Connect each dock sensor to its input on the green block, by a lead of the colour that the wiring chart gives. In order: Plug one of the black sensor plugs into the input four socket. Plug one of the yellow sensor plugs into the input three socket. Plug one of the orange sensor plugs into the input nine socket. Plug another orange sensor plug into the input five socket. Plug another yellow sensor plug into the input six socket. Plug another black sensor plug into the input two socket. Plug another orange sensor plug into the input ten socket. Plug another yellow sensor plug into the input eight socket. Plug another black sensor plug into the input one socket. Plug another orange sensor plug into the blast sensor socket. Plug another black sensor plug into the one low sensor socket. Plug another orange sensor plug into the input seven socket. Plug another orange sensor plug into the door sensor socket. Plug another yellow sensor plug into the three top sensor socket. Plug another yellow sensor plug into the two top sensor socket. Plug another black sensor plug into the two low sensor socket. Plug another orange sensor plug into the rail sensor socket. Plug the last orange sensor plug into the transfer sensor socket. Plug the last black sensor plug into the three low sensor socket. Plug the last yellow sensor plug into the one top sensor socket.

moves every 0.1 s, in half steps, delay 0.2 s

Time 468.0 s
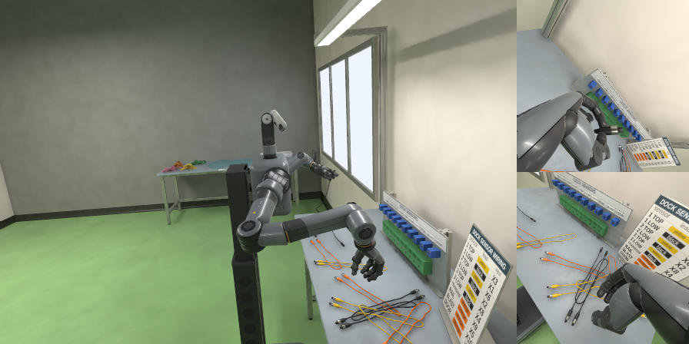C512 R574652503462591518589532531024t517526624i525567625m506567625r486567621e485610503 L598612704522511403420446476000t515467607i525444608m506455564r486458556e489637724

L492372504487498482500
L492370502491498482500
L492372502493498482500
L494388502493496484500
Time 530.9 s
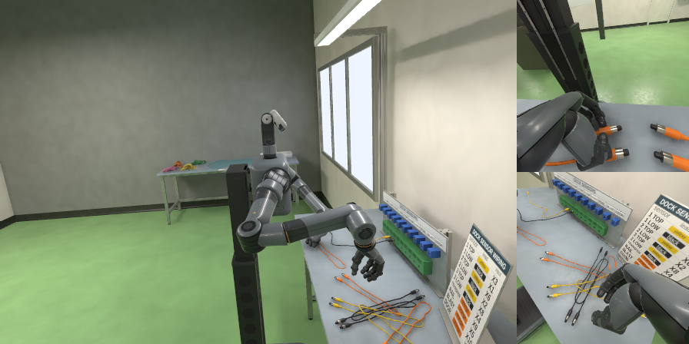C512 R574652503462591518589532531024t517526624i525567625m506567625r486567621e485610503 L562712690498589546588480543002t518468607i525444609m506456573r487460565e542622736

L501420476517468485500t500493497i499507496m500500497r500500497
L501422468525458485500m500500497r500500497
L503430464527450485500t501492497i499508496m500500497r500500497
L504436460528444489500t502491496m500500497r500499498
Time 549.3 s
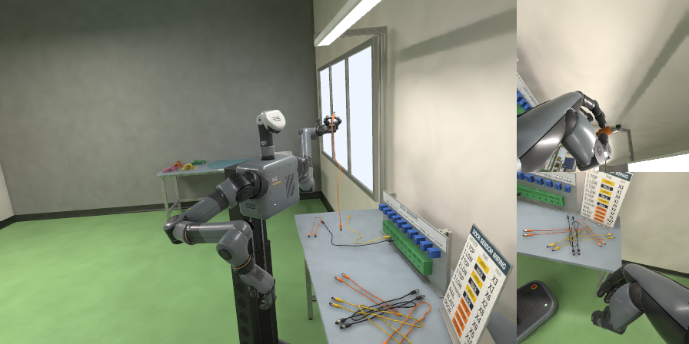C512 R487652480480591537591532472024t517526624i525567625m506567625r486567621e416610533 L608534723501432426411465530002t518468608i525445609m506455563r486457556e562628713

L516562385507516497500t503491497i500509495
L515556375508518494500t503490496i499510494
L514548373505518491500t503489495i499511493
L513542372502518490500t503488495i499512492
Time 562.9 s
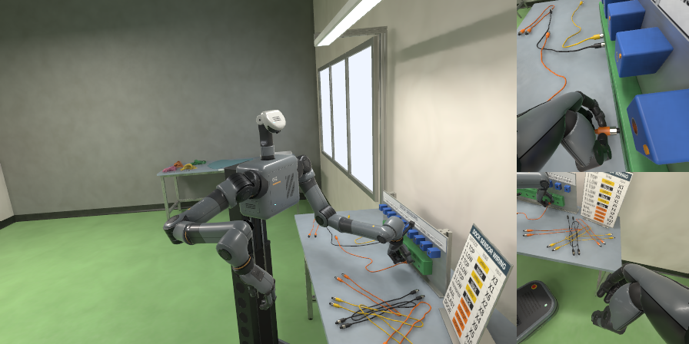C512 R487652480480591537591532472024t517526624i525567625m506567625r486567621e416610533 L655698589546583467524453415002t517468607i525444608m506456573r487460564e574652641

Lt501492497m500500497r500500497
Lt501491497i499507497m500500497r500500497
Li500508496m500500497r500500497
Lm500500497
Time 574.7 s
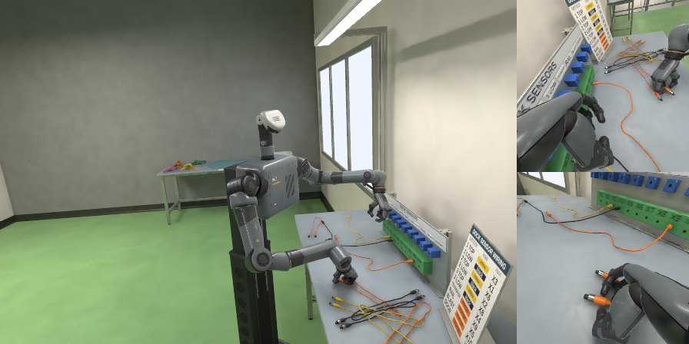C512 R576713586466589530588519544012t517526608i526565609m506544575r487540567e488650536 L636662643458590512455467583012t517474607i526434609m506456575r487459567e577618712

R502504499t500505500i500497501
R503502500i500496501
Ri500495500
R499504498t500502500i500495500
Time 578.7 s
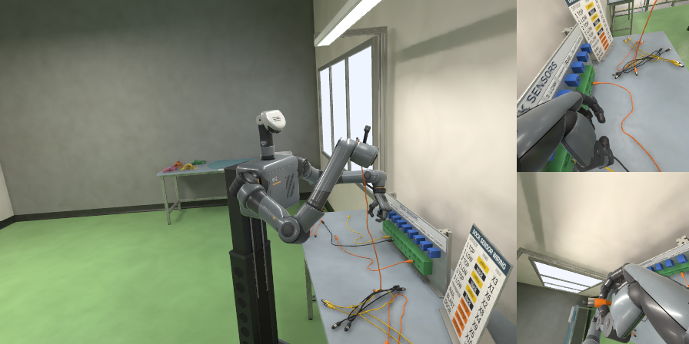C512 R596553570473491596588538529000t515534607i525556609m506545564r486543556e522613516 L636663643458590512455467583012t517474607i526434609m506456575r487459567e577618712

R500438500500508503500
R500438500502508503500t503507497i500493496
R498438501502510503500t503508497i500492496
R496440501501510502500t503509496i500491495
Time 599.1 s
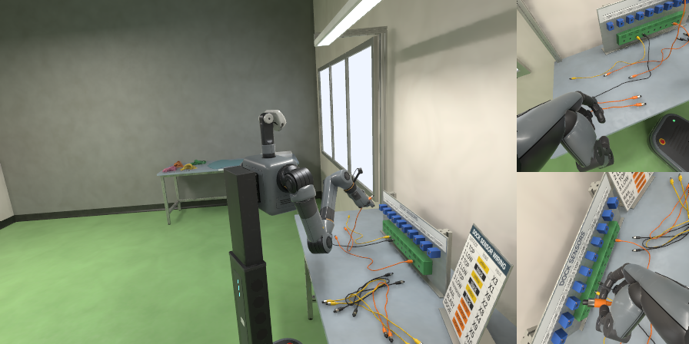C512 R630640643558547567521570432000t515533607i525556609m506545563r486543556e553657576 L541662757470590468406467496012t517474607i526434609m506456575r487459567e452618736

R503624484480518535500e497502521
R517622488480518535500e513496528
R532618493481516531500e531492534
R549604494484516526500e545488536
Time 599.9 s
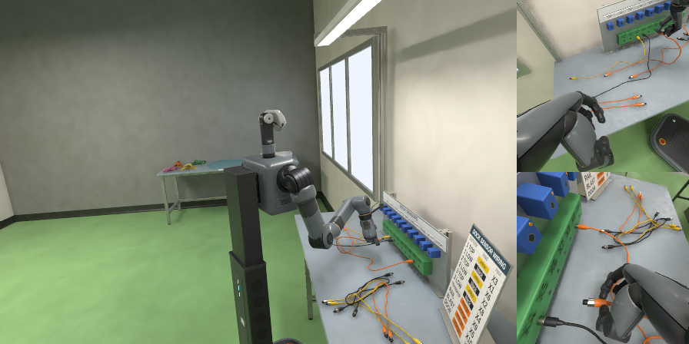C512 R638692636540585534472547416000t515533607i525556609m506545564r486543556e558655587 L541663757470590468406467496012t517474607i526434609m506456575r487459567e452618736

R536508499500500500500
R521502498
Rt504510496i499490494
Rt503506498i499493496
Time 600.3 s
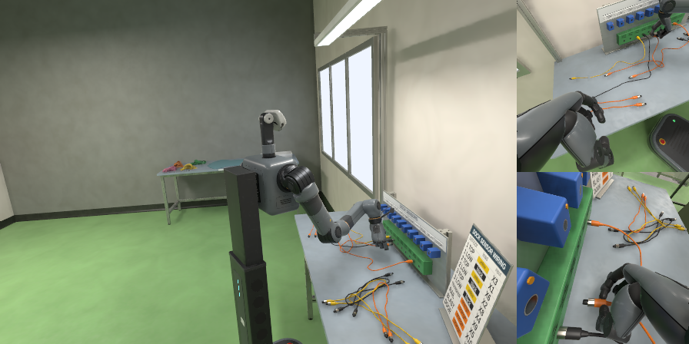C512 R648697636538587531468544416000t515533607i525556609m506545563r486543556e568651589 L541662757470590468406467496012t517474607i526434609m506456575r487459567e452618736

Rt503505498i500494497
hold
R503498499
R512496497500504500500
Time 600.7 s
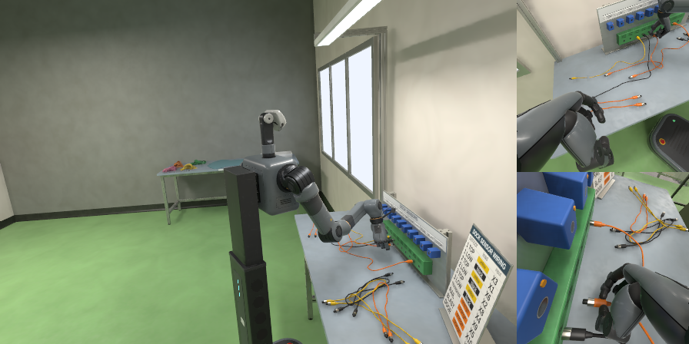C512 R649697635538587531468544416001t516533608i525556609m506545563r486543556e568651589 L541663757470590468406467496012t517474607i526434609m506456575r487459567e452618736

R521492497499506502500
R521494498499504502500
R516498499
R514500498
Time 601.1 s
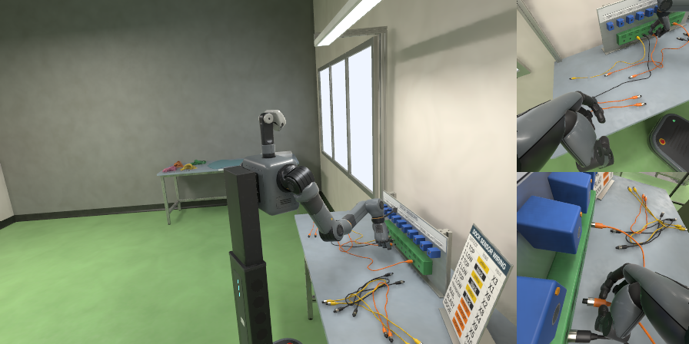C512 R652696635538587530466544417001t516533608i525556609m506545563r486543556e570650590 L541662757470590468406467496012t517474607i526434609m506456575r487459567e452618736

R512498499
R509498500t502506498i500494496
Rt502508497i499492495
Rt502509496
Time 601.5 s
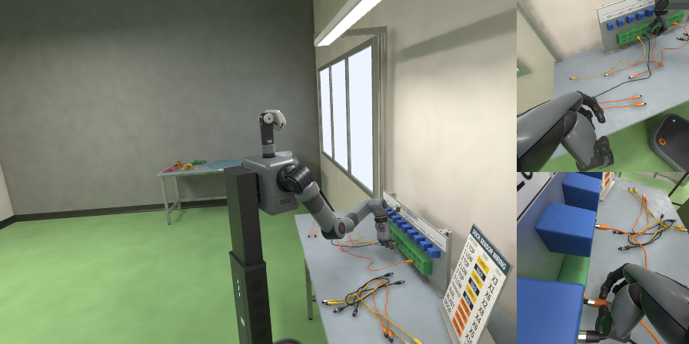C512 R655696635538588530466543417001t516533608i525556609m506545563r486543556e573648592 L541662757470590468406467496012t517474607i526434609m506456575r487459567e452618736

Rt503510496i499490494
R503500499501500498500t504513494i499487491r500500501
R504498500501500494500t505520490i498481486m500500501
R504498500500500491500t506521488i499480484
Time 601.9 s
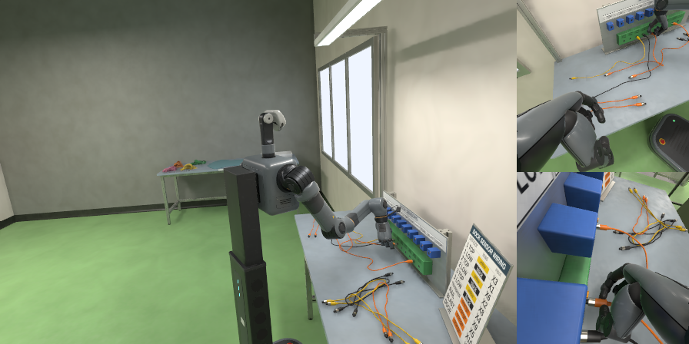C512 R655696635538588530465543417000t515533607i525556609m506545563r486543556e573648592 L541662757470590468406467496012t517474607i526434609m506456575r487459567e452618736

R508496502501500489500t506522488i498479484m500500499
R511494505500500487500m500500499
R517492506500500485500r500500499
R519492507500500485500
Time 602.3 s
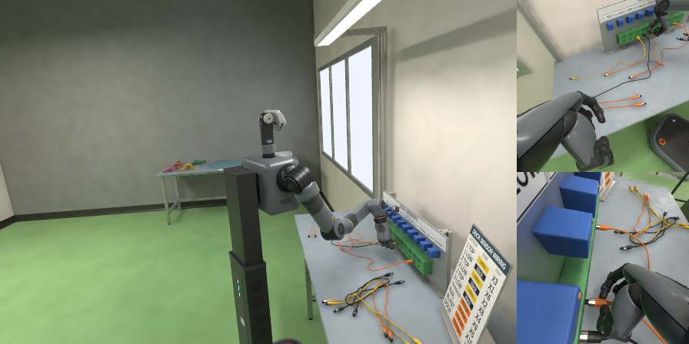C512 R655696635543585530468545417000t514535607i525556609m506545564r486543557e571649591 L541662757470590468406467496012t517474607i526434609m506456575r487459567e452618736

R519492507
R519494507501498494500
R519494507
hold
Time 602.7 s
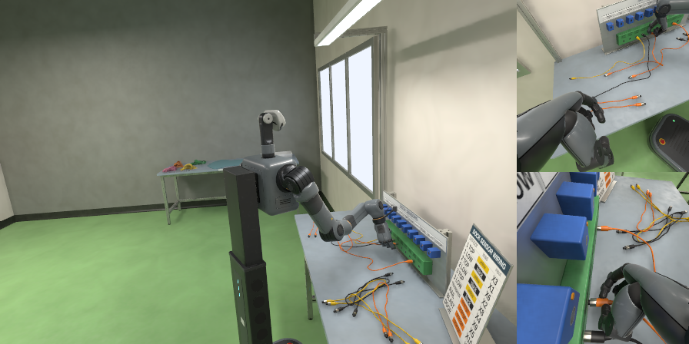C512 R657696635549582529470547417000t513536607i525557610m506545563r486543556e570650590 L541662757470590468405468496012t517474607i526434609m506456575r487459567e453618736

hold
hold
hold
hold
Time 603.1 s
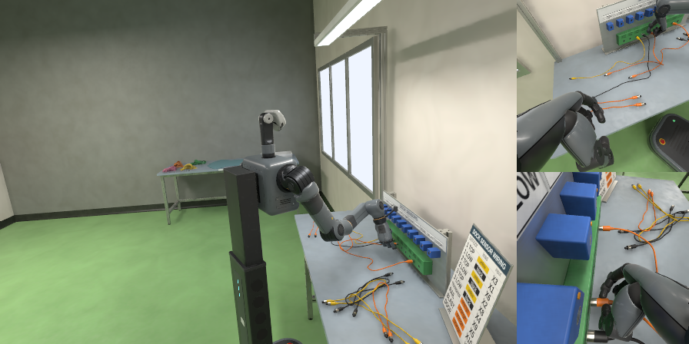C512 R658696635550581529471548417000t512536606i525557610m506545563r486543556e571650590 L541662757470590468405468496012t517474607i526434609m506456575r487459567e452618736

R505496503t508518490i499479485m500500501r500500501
R500498500t506507496i499490493m500499505r500499505
R500500500t504495501i501504498m500501507r500497507
R498498499t503490502i501509499m500499509r500499506
R488490497t504490503i501510500m500499507r500500506
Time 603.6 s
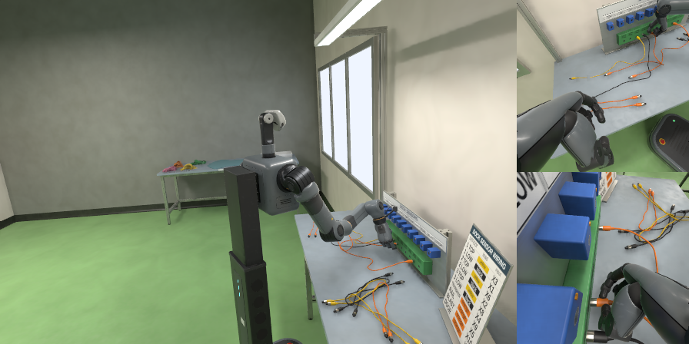C512 R658696635550581530472548417000t513535607i525557610m506544567r487542559e570650589 L541662757470590468406467496012t517474607i526434609m506456575r487459567e452618736

R474484495t502493500r500500504
R457470498500502500500t501498499i500502500
R443460500497506501500e472514489
R424468493495512502500t500501500i500499500e457518493
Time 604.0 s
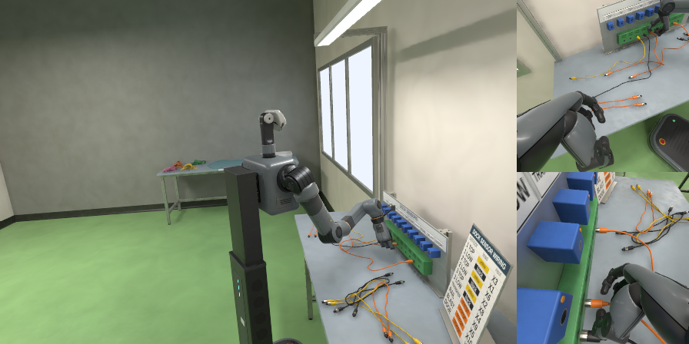C512 R654693634551581530472548417013t518526608i526567609m506543575r487541566e568651588 L541663757470590468406467496012t517474607i526434609m506456575r487459567e452618736

R411482479492520503500e430524507
R421492446492524503500e425522500
R442498416492524503500e436516481
R458500399491524505500
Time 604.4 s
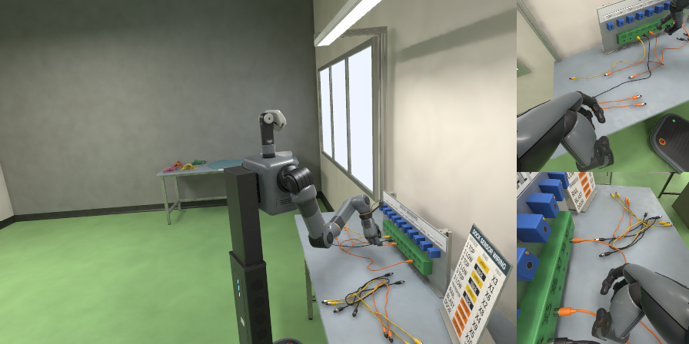C512 R637687630553582522463545419012t518526608i526566609m506543575r487540567e557655587 L541663757470590468406467496012t517474607i526434609m506456575r487459567e452618736

R469502395491524505500e454508476
R474502393491524505500e450506494
R476502394491524505500e451504506
R476500394491524505500e458502505
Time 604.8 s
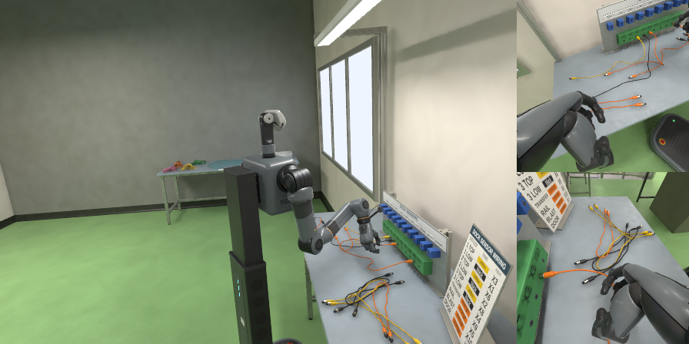C512 R629687608553585508448539424012t518526608i526566609m506543575r487540567e545658582 L541662757470590468406467496012t517474607i526434609m506456575r487459567e452618736

R477500392491524505500e469502501
R480502391491524505500e476500500
R481502392493524506500e486500498
R481502392493524506500e493500497
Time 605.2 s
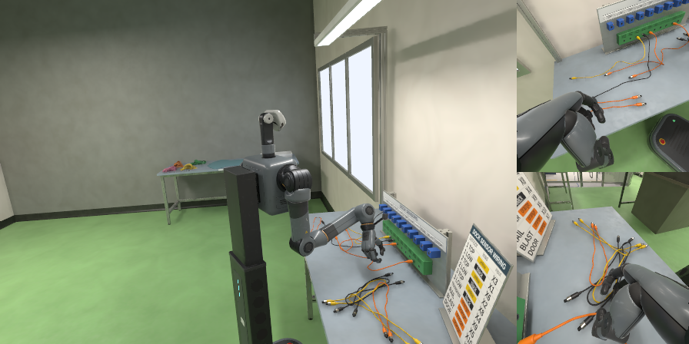C512 R623687585550586494434534433012t518526608i526566609m506543575r487540567e535659582 L541663758470590468406467496012t517474607i526434609m506456575r487459567e452618736

R483500393493524506500e498500495
R481500392493524506500e504500491
R481500392492524507500e510500487
R483500393492524507500e516500485
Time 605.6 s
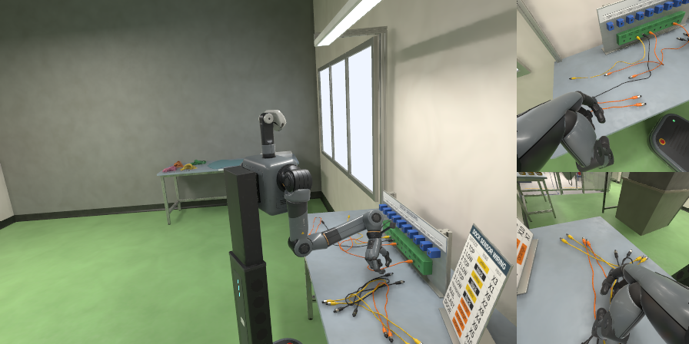C512 R619687561544588482422528444012t518526608i526566609m506543575r487540567e533659582 L541662757470590468406467496012t517474607i526434609m506456575r487459567e452618736

R484500396495522506500e519500482
R486500407496518505500e515500476
R487500423497514503500e511498472
R492500456497508501500
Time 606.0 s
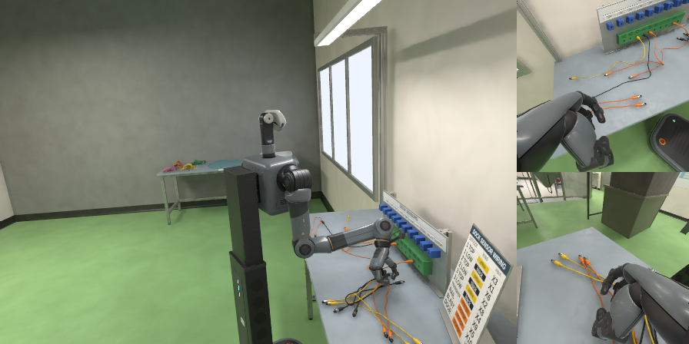C512 R616688538535589472412522458012t518526608i526566609m506543575r487540567e536659578 L541663757470590468406467496012t517474607i526434609m506456575r487459567e452618736

hold
R500500500
hold
B500500499
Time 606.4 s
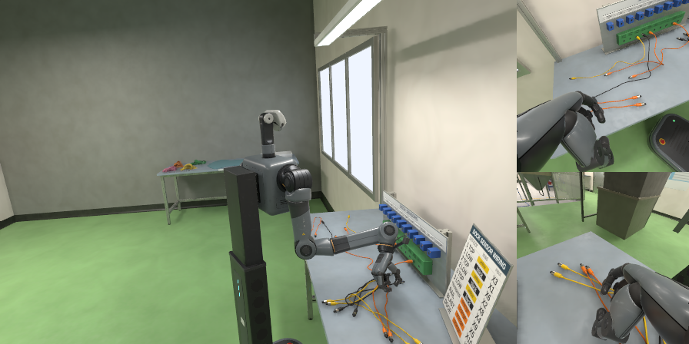C512 R614688530533589469410520462012t518526608i526566609m506543575r487540567e538659575 L541662757470590468406467496012t517474607i526434609m506456575r487459567e452618736

B500500489
B500500471
R499500497 L503500499 B500500453
R500500496 B500500443
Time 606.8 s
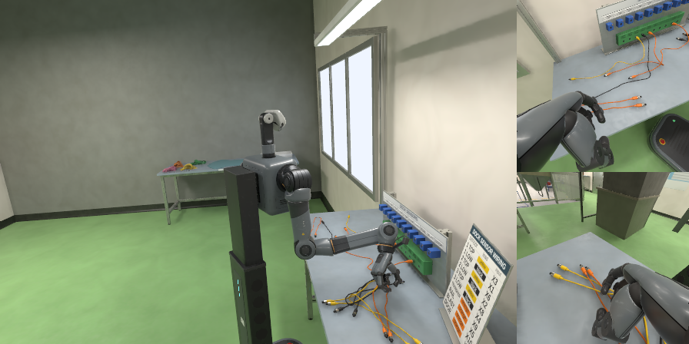C512 R612688528533589468409520463012t518526608i526566609m506543575r487540567e537659574 L543663757470590468405467498012t517474607i526434609m506456575r487459567e453618736

L503498497 B500500446
B500500457
B500500476
R499498504
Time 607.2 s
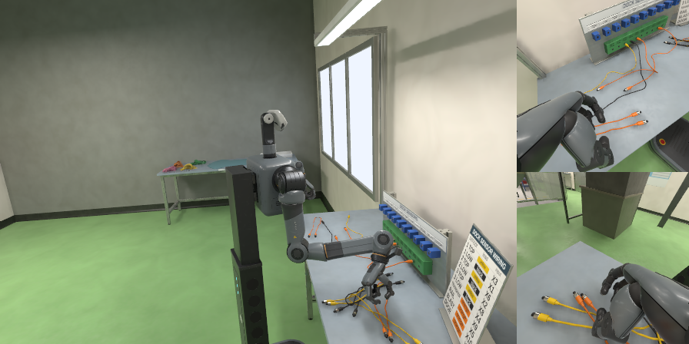C512 R596688510527589463404520478012t518526608i526566609m506543575r487540567e529659568 L565662747465590473406467513012t517474607i526434609m506456575r487459567e471618741

L495502503
L497502503
hold
hold
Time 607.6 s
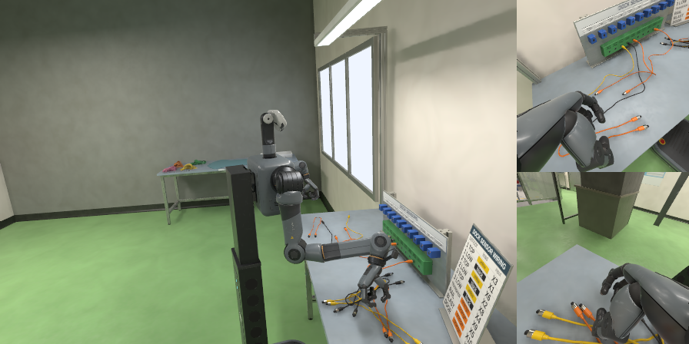C512 R592687508526589463404520481012t518526608i526566609m506543575r487540567e527659567 L567663745464590474407467516012t517474607i526434609m506456575r487459567e476618742

L500498498
hold
hold
hold
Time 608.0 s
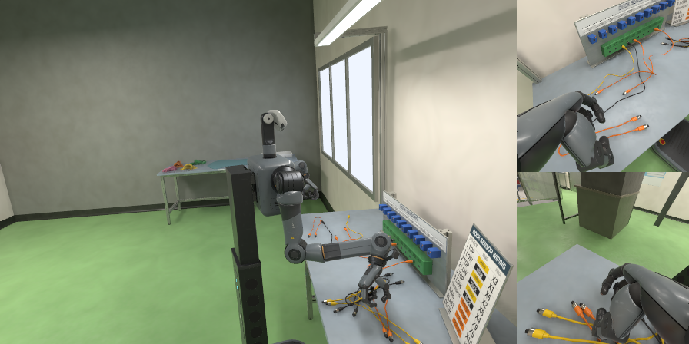C512 R593688508526589463404520481012t518526608i526566609m506543575r487540567e527659567 L567662745464590474407467515012t517474607i526434609m506456575r487459567e476618742

R513502480
R529504457500502500500
R540508442
R544516436500504500500
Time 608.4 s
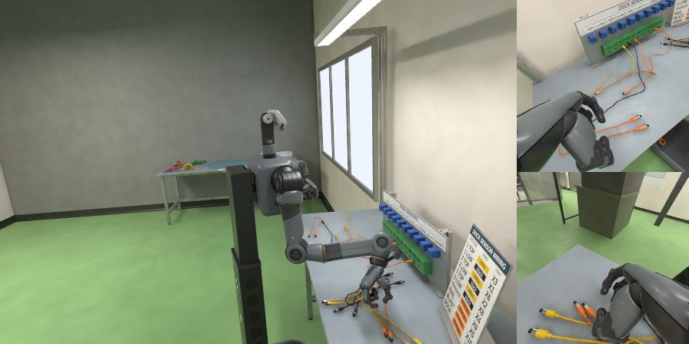C512 R595688505526589462404520481012t518526608i526566609m506543575r487540567e528659566 L567662746464590474407467515012t517474607i526434609m506456575r487459567e476618742

R540532442
R533548454500502500500
R522554468500502500500
R513550478
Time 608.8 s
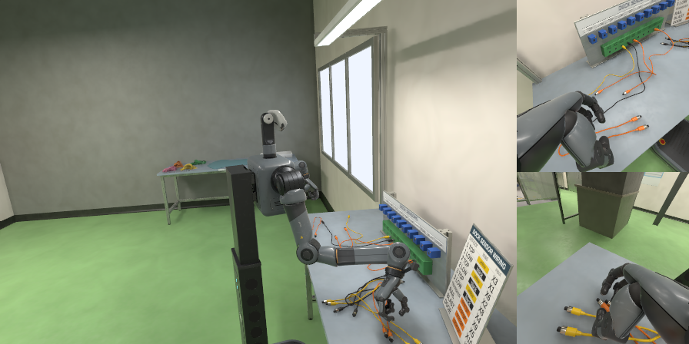C512 R604693492525589462403519483012t518526608i526566609m506543575r487540567e539656559 L567662745464590474407467515012t517474607i526434609m506456575r487459567e476618742

R506532491
R500510498499500498500
hold
hold
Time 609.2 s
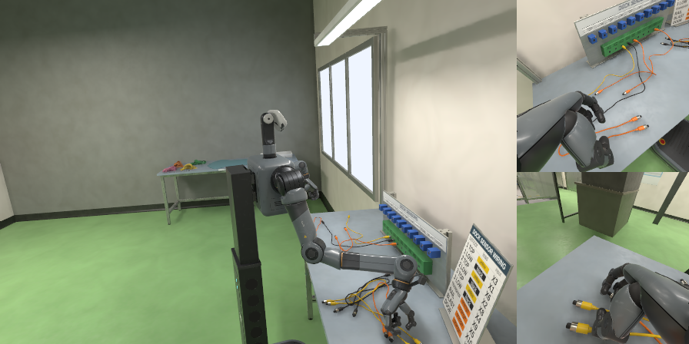C512 R606702488524589462403519484012t518526608i526566609m506543575r487540567e544655556 L567662745464590474407467515012t517474607i526434609m506456575r487459567e476618742

R504516482e516496502
R508532467e531492499
R510540467
R507540477
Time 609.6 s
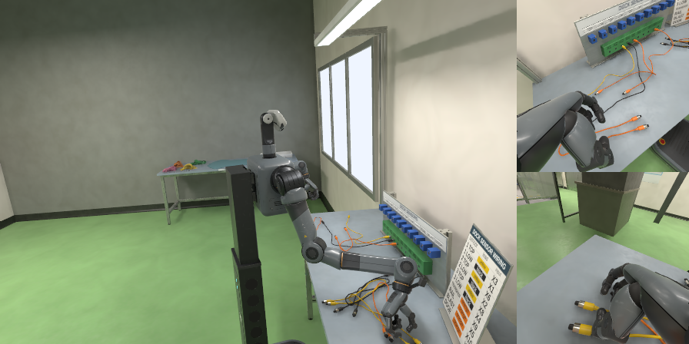C512 R607704486525589461403520484012t518526608i526566609m506543575r487540567e545654557 L567662746464590474407467515012t517474607i526434609m506456575r487459567e476618742

R505534489
R500524498
R500512502
Rt499500500
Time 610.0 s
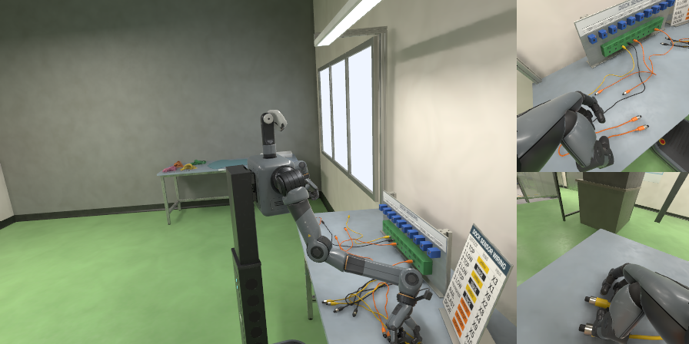C512 R608712481525589461403520484012t518526608i526566609m506543575r487540567e549653555 L567662745464590474407467515012t517474607i526434609m506456575r487459567e476618742

R500510500
hold
hold
hold
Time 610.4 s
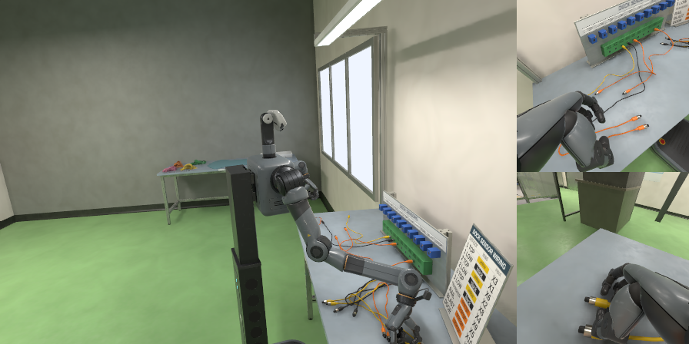C512 R608712481525589461403520484012t518526608i526565608m506543575r487540567e550652555 L567663746464590474407467516012t517474607i526434609m506456575r487459567e476618742

Rt498501500i500502502
Rt499503500i500499502
R501504502502496500500t499505500i500496501
R501500502502494500500
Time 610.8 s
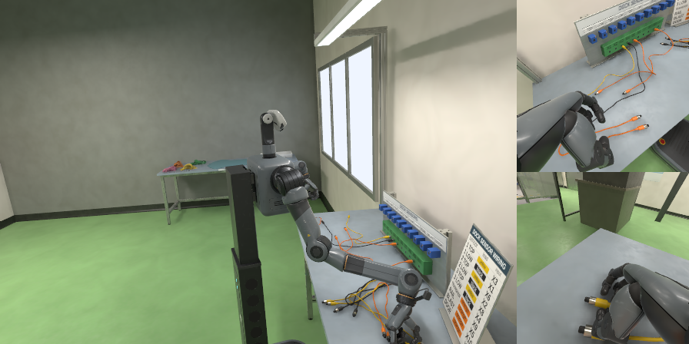C512 R608712481525589461403520484011t518526608i526565608m506543575r487540567e550653555 L567663746464590474407468516012t517474607i526434609m506456575r487459567e476618742

Rt500504500i500495500
R500504500500498502500i500495500
Ri500495500
Rt499503500i499495500
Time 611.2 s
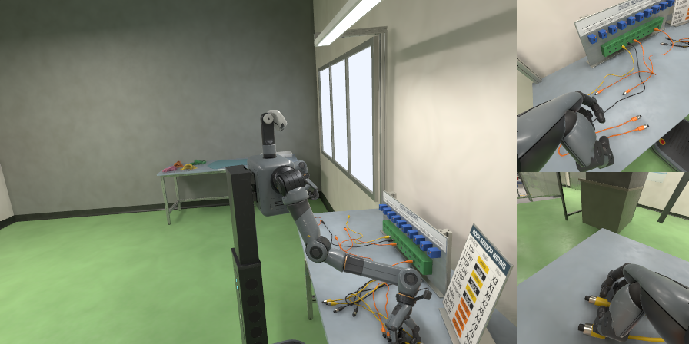C512 R608712482526589462404520482004t518531608i525560609m506543575r487540567e549653555 L567662745464590474407467515012t517474607i526434609m506456575r487459567e476618742

Rt499501499i500498499
Rt500506496i500495496m500500498r500500498
Rt501510494i499491493m500500497r500500497
R498498501t501513494i499488493m500500497r500500497
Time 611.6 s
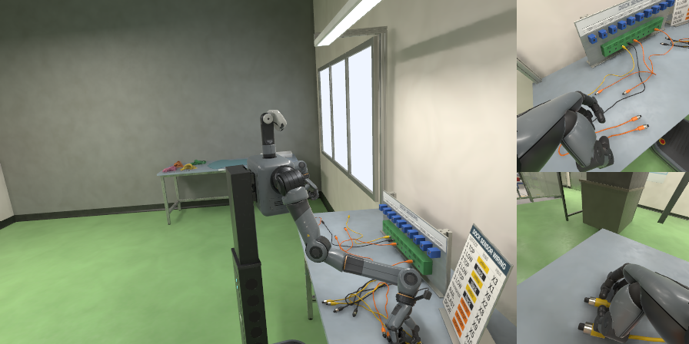C512 R608712482526589462404520481002t518531608i525556609m506543575r487540567e549653555 L567662746464590474407467515012t517474607i526434609m506456575r487459567e476618742

R497476503500498500500m500500497r500500497
R499448504499496496500m500500497r500500497
R503422507499488487500t502508497i500492496m500500497r500500497
R506408512501478478500t502507497m500500497r500500497
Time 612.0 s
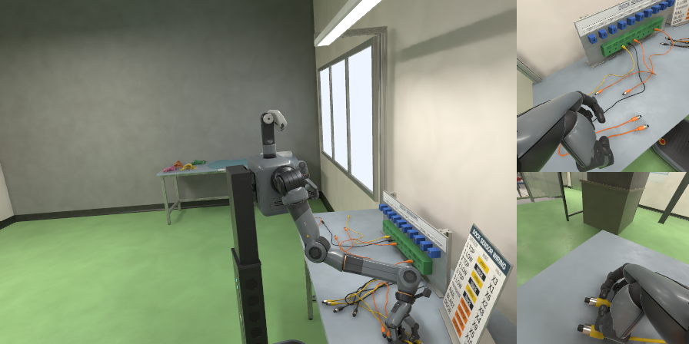C512 R608708482527589463404521480000t517533607i525556609m506544571r487540562e548653555 L567662745464590474407467515012t517474607i526434609m506456575r487459567e476618742

R507398516502466466500t502508497i499492495m500500497e436516518
R508396518499458459500t502510496i499490494m500500497r500501497e426514516
R510394519498454456500t503511495m500500497e419508502
R510392521498452454500t503512495i499488493e407498474
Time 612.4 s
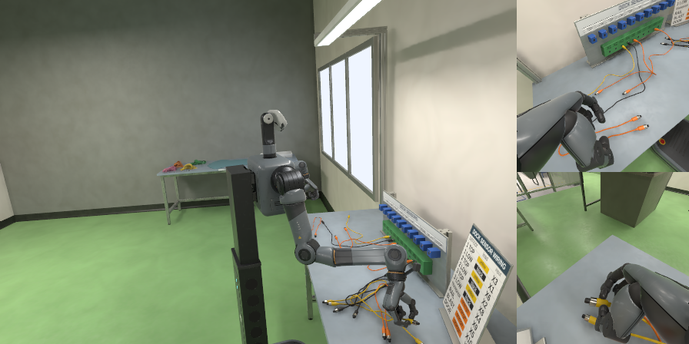C512 R610688485551581471416539463000t516533607i525556609m506544567r487541559e538656559 L567662746464590474407467515012t517474607i526434609m506456575r487459567e476618742

R509390523499452452500m500501498r500501499e392484446
R508388527501452453500e388470433
R505384532501452453500r500501499e412470457
R504380536501452453500e440480484
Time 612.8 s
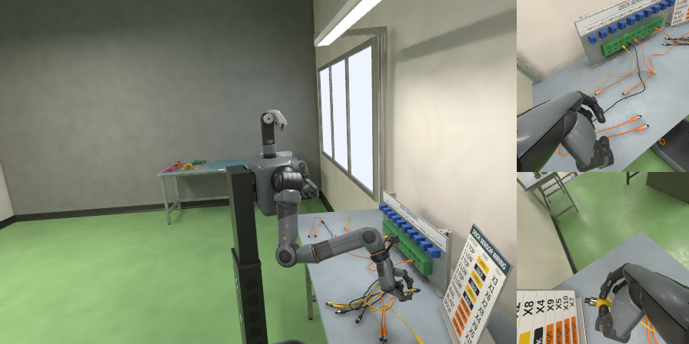C512 R613664491581558493451562438000t516533607i525555609m506544564r487542557e518656554 L567663746464590474407467516012t517474607i526434609m506456575r487459567e476618742

R502376535503454453500e459486492
R499374533503458453500e472488489
R496372526505460454500
R492374519506462458500
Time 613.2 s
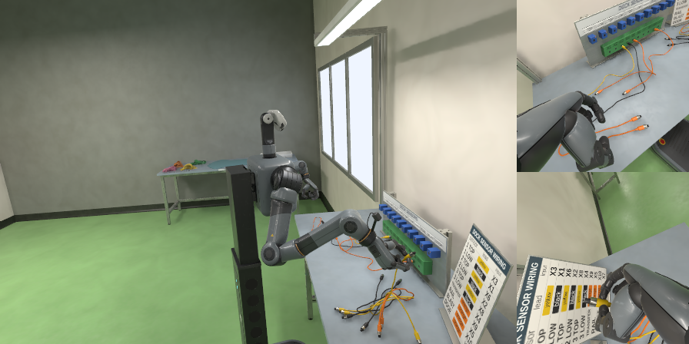C512 R614637500593527524497571430000t516533607i525555609m506545563r486543556e504651548 L567662746464590474407467516012t517474607i526434609m506456575r487459567e476618742

R489370514505466460500
R487368511504470464500
R485366511503474468500
R484366508503478472500
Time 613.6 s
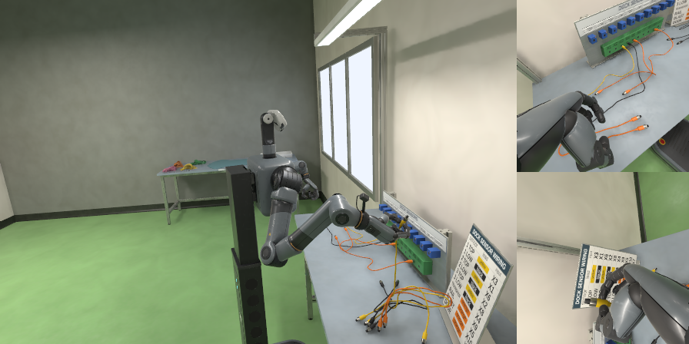C512 R612608505587499549536568437000t516533607i525555609m506545563r486543556e503649543 L567662745464590474407467515012t517474607i526434609m506456575r487459567e476618742

R484368508502482476500
R486368509501486480500
R490380508502490484500
R495394505503492486500
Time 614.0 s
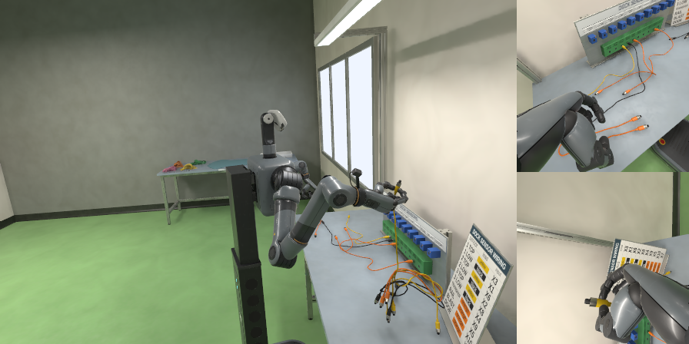C512 R609579508577482561558560445000t516533607i525555609m506545563r486543556e511644532 L567662746464590474407467515012t517474607i526434609m506456575r487459567e476618742

R497412503503494488500
R498428501502496490500
R498436500502496492500
R498436500502496492500
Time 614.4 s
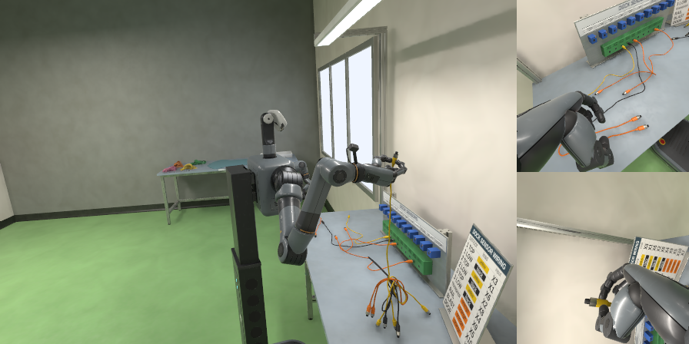C512 R607557509571474565566555449000t516533607i525555609m506545563r486543556e519636520 L567662746464590474407467515012t517474607i526434609m506456575r487459567e476618742

R498438500504496493500
R498438500504496493500
R496438499504496493500
R496438499504494493500
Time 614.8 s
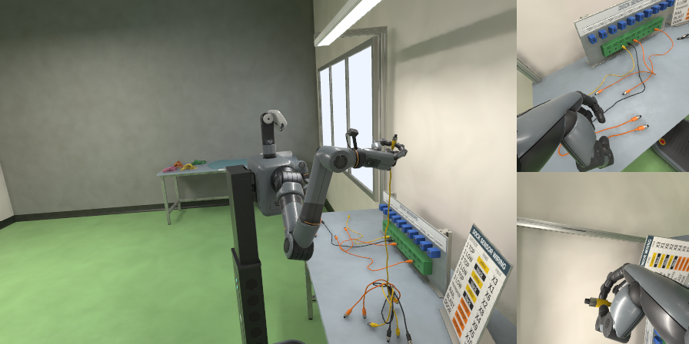C512 R607543509568469567571552452001t516533607i525555609m506545563r486543556e525628514 L567662745464590474407467515012t517474607i526434609m506456575r487459567e476618742

R496438501504494493500
R494442501504496493500
R496464501
Rt505512495i499488492
